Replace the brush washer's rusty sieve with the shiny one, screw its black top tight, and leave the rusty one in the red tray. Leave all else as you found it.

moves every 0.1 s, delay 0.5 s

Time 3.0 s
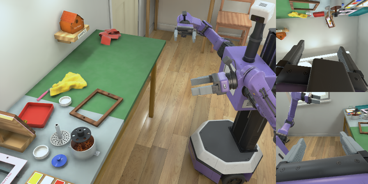C539 R569662572489514402401495511094e626693681 L554647443405529510482473405094e658694418

hold
R500498500 L500498500
R500495500e500495500 L500495500e500495500
R500489500e500489500 L500489500e500489500
R500482500e500481500 L500482500e501482500
R500475500e500475500 L500475500e500475500
R500469500e499471500 L500469500e499470500
R500464500e498468499 L500464500e497466500
R500465500e499468499 L500465500e498467500
R500468500e500469500 L500468500e499469500
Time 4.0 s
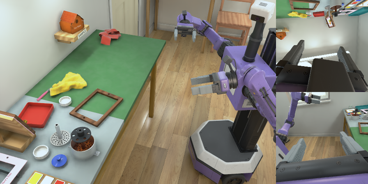C539 R569660572489514402401495511094e625690681 L554645443405529510482473405094e658692418

R500471500e500471500 L501471500e500471500
R500471500e500471500 L501471500e500471500
R500470500e500471500 L500470500e500471500
R500471500e500471500 L500471500e500471500
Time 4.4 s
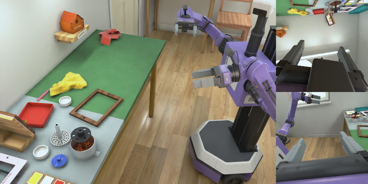C539 R569650572489514402401495511094e625681681 L554636443405529510482473405094e657682418

R501471500e500472500 L500471500e500471500
R501471500e500472500 L500471500e500471500
R501472500e501472500 L500472500e501472500
R500472500e501472500 L500472500e500472500
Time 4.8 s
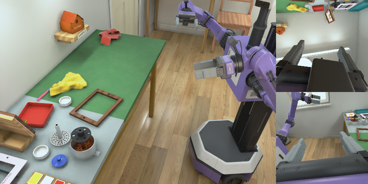C539 R569641572489514402401495511094e625671681 L554626443405529510482473405094e657672418

R500474500e500473500 L500473500e500474500
R500474500e500474500 L500474500e500474500
R500474500e500474500 L500474500e500474500
R500473500e500473500 L500473500e500473500
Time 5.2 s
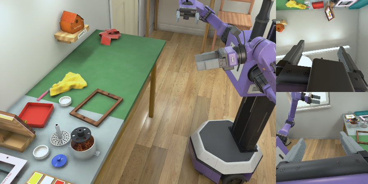C539 R569631572489514402401495511094e625662681 L554617442405529510482473405094e657663418

R500473501e500473500 L500473500e500473500
R500472501e500473500 L500473500e500473500
R500474500e500473500 L500474500e501473500
R500476500e502473501 L500476500e502475500
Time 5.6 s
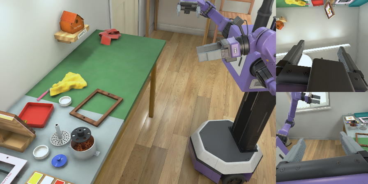C539 R569623572489514402401495511094e625654681 L554608443405529510482473405094e657655418

R500481500e503476501 L500480500e503478499
R500486500e502483501 L501486500e502483500
hold
hold
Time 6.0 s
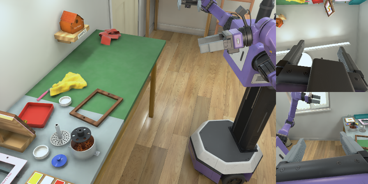C539 R569614572489514402401495511094e625645681 L554600442405529510482473405094e657646418

hold
hold
B501500500
B506500502
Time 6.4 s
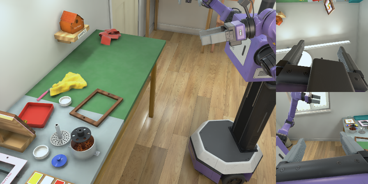C539 R569608572489514402401495511094e626639681 L554594442405529510482473405094e658641418

B515500506
B524500510
L495502500 B533500514
B541501517
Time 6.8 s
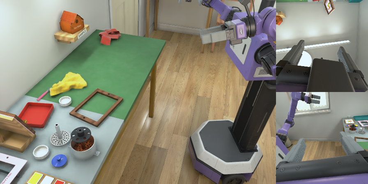C539 R569608572489514402401495511094e625639681 L554593442405529510482473405094e658640418

B550501520
B556501521
L499501499 B562501522
L498501499 B566502526
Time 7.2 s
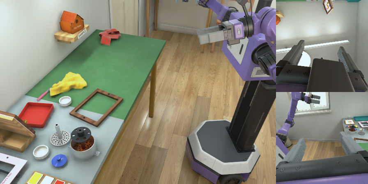C539 R560608569491514401400495509094e614639679 L548593439405529507484473405094e653640417

B571502528
B574502528
B576502528
B576502529
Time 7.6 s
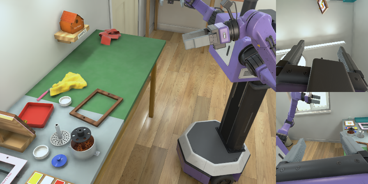C539 R538608560497514401400495503094e585639673 L533593430404529502490473404094e639640414

B575502529
R501500499 B573502528
B570502528
B567502525
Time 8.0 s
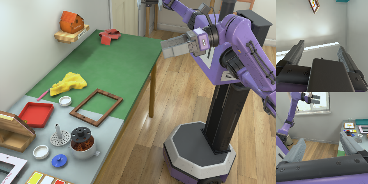C539 R508608546505514401400495495094e546639663 L514593416405529494498473404094e621640408

B562502523
B556501521
B548501518
R502499502 B541501515
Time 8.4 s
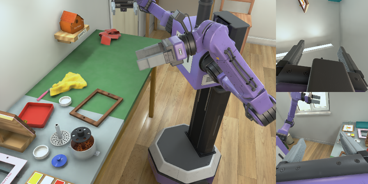C539 R476608527514514402401495485094e508639649 L494594398406529485506473404094e603640401

L502498502 B532501513
B524501508
B515500504
hold
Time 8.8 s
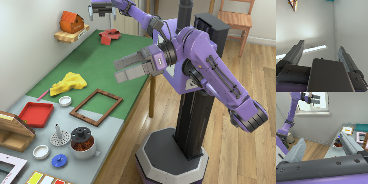C539 R458608515519514403402496480094e479639636 L482594387406530481511473404094e590640395

hold
L503499501
hold
hold
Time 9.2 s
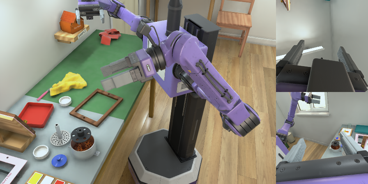C539 R448608508522514403403496478094e467639630 L476594381407529478514473405094e583640392

R499500499
hold
hold
hold
